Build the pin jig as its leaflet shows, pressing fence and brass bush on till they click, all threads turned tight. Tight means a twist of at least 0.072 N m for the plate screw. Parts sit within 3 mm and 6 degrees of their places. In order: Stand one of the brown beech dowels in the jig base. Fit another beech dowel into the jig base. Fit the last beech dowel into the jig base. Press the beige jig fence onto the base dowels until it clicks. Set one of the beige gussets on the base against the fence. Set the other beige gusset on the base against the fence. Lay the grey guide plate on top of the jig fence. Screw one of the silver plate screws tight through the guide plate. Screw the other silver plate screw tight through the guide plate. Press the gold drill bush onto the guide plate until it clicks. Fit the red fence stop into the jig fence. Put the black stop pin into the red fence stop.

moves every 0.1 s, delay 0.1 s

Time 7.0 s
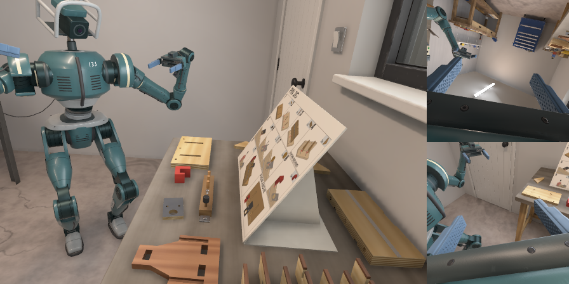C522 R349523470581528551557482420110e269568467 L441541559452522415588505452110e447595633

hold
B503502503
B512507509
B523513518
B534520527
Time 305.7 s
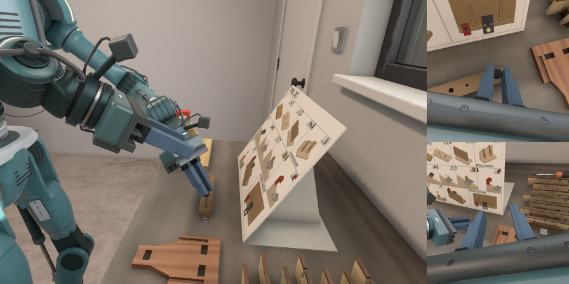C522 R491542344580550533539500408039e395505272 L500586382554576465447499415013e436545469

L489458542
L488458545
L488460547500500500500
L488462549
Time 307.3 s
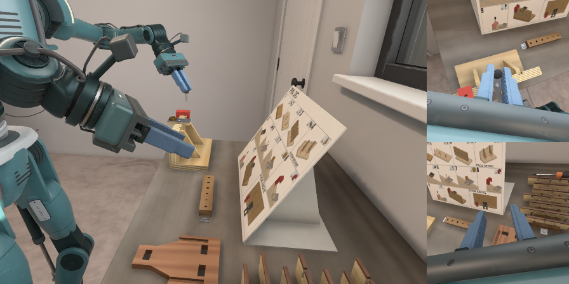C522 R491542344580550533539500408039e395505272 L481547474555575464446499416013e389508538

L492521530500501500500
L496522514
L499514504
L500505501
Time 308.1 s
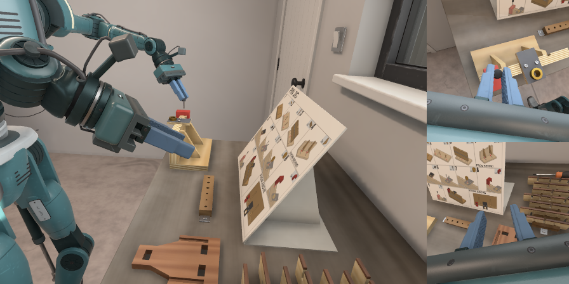C522 R491541344580550533539500408039e395505272 L478557489555575464446499416013e380501540

L502507501506498504500
L500506501
L500505500
L499506500
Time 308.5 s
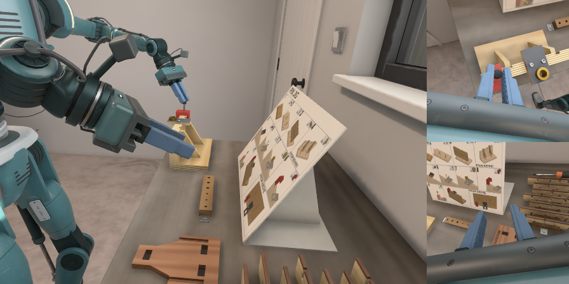C522 R491541344580550533539500408039e395505272 L478560489552580470448502415013e383505539

L500506501
hold
L500506501501500501500
hold
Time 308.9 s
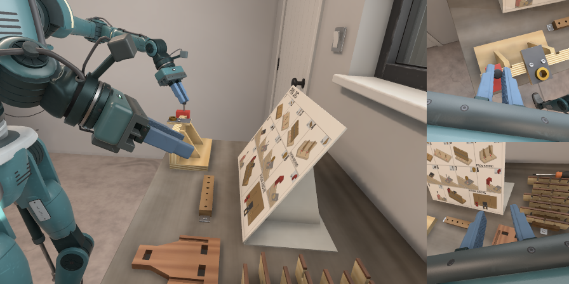C522 R491541344580550533539500408039e395505272 L478560489553580470448502415013e383505539

hold
L500502501
L500499501
L499496501
L499493500
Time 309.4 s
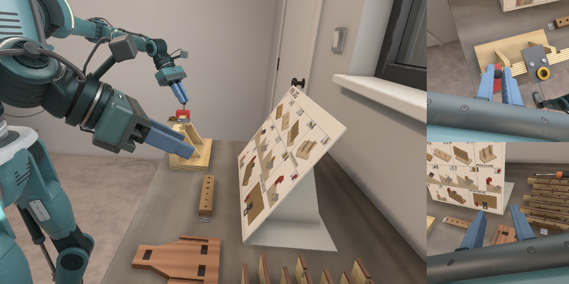C522 R491542344580550533539500408039e395505272 L478560489552580471448503415013e383505539

L500495500
hold
hold
L500499500
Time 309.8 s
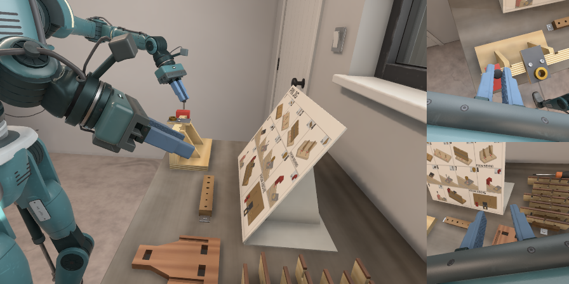C522 R491541344580550533539500408039e395505272 L478558489552580471448503415013e383504539

hold
hold
L500503500
L500507499
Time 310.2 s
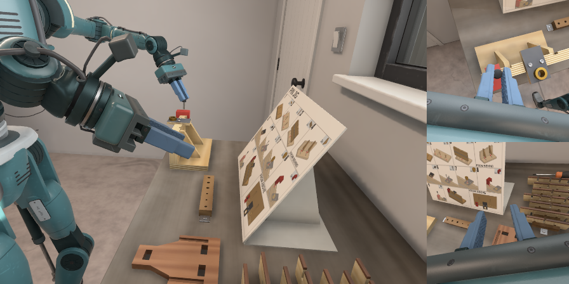C522 R491542344580550533539500408039e395505272 L478558489552580471448503415013e383504539

L500508499499501500500
L500506500
L499505500500500501500
hold
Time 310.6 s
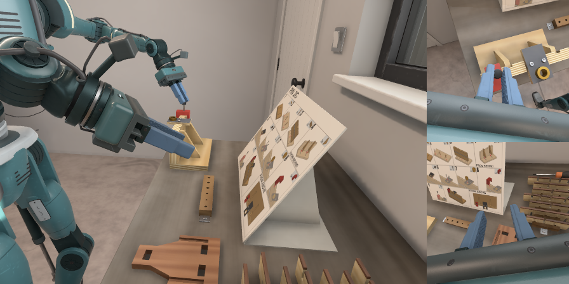C522 R491541344580550533539500408039e395505272 L478560489552580470447502415013e383505539

hold
hold
L500503500
L500507500
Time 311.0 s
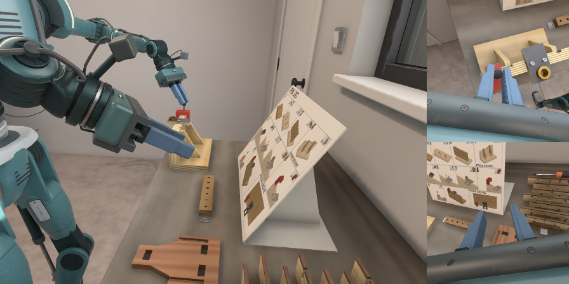C522 R491542344580550533539500408039e395505272 L478561489552580470447502415013e383505539

L500508500
L500507500
hold
hold
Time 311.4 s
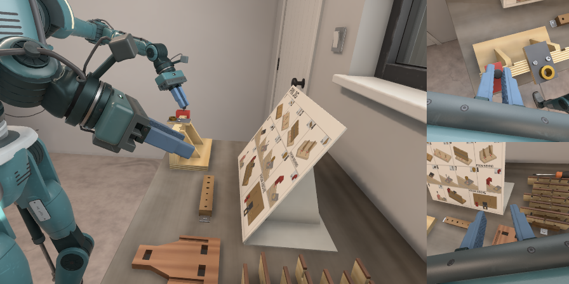C522 R491542344580550533539500408039e395505272 L478564489552580470447502415013e383506539

hold
L500506500
L500511500
L500508500
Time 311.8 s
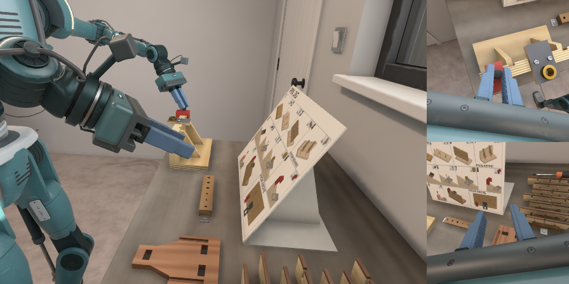C522 R491541344580550533539500408039e395505272 L478566489552580470447502415013e384507539

hold
hold
L500502501
L500501501500500501514
hold
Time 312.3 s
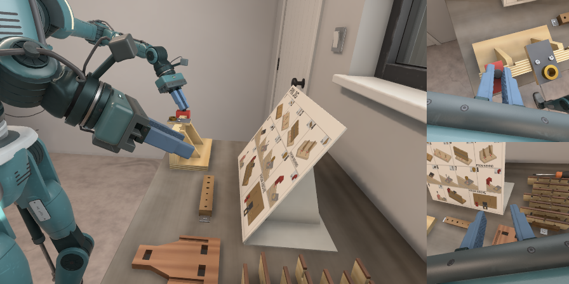C522 R491542344580550533539500408039e395505272 L478566489552580470447502415013e384507539

L500500500
hold
hold
hold
L497489501
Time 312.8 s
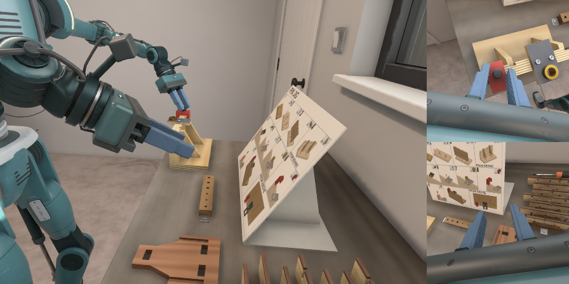C522 R491542344580550533539500408039e395505272 L478566489551580470447502415027e384507539

L495478502500500500505
L495470503
L497466502500500500517
L499460501
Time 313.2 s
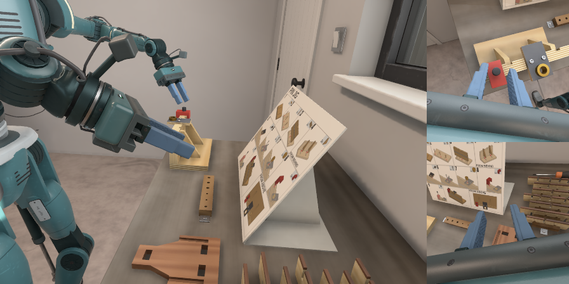C522 R491541344580550533539500408039e395505272 L476556490552580470447502415036e381502540

L500457500500500500509
L500463500
L500473500
L500486500
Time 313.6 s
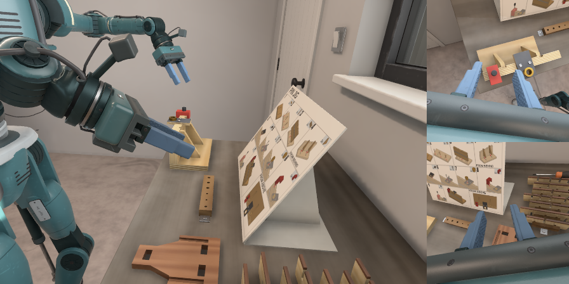C522 R491542344580550533539500408039e395505272 L476541490552580470447502415050e380499540

L500495500
hold
hold
hold
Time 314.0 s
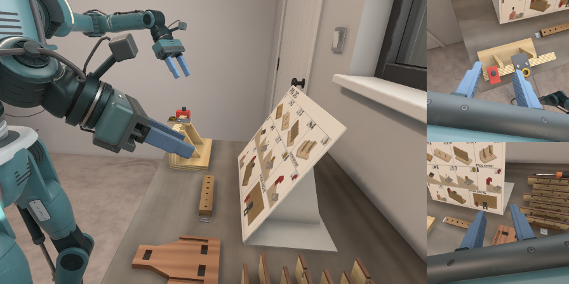C522 R491542344580550533539500408039e395505272 L476537490552580470447502415050e380499540

hold
hold
hold
hold
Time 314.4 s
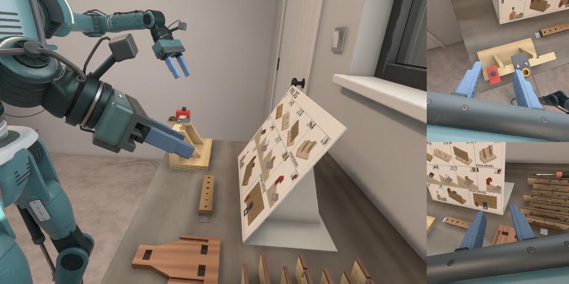C522 R491542344580550533539500408039e395505272 L476537490552580470447502415050e380499540

hold
hold
hold
hold
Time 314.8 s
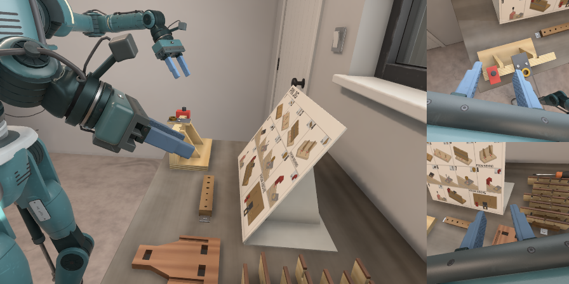C522 R491542344580550533539500408039e395505272 L476537490552580470447502415050e380499540

done
